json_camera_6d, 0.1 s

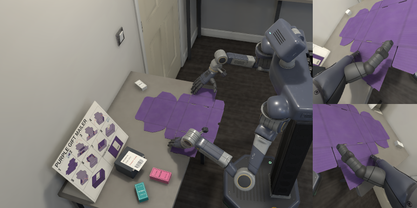R 328 -94 2079, 26 62 74, -93 37 3, 95, tips 118 38 43, 27 144 97, 5 154 102, -17 144 98, -39 123 85. L 158 259 1781, 20 76 62, 54 44 -71, 96, tips 118 -38 43, 27 -145 95, 4 -155 100, -18 -144 98, -38 -123 85. Base. Camera 2377, -9 -67 -74
{"right": {"position": [0.328, -0.094, 2.079], "rotation": [0.254, 0.698, -0.670, -0.930, 0.365, 0.028], "gripper": 0.095, "thumb": [0.118, 0.038, 0.043], "index": [0.027, 0.144, 0.097], "middle": [0.005, 0.154, 0.102], "ring": [-0.017, 0.144, 0.098], "little": [-0.039, 0.123, 0.085]}, "left": {"position": [0.158, 0.259, 1.781], "rotation": [0.816, -0.478, 0.325, 0.543, 0.444, -0.713], "gripper": 0.096, "thumb": [0.118, -0.038, 0.043], "index": [0.027, -0.145, 0.095], "middle": [0.004, -0.155, 0.100], "ring": [-0.018, -0.144, 0.098], "little": [-0.038, -0.123, 0.085]}, "base": [0.000, 0.000, 0.000]}

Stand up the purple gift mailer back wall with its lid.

{"right": {"position": [0.328, -0.096, 2.078], "rotation": [0.259, 0.693, -0.673, -0.926, 0.377, 0.032], "gripper": 0.094, "thumb": [0.118, 0.039, 0.043], "index": [0.027, 0.144, 0.097], "middle": [0.006, 0.148, 0.107], "ring": [-0.017, 0.144, 0.097], "little": [-0.038, 0.124, 0.084]}, "left": {"position": [0.159, 0.257, 1.780], "rotation": [0.820, -0.474, 0.320, 0.535, 0.437, -0.723], "gripper": 0.096, "thumb": [0.118, -0.038, 0.044], "index": [0.027, -0.146, 0.093], "middle": [0.006, -0.160, 0.094], "ring": [-0.018, -0.145, 0.098], "little": [-0.038, -0.123, 0.085]}, "base": [0.000, 0.000, 0.000]}
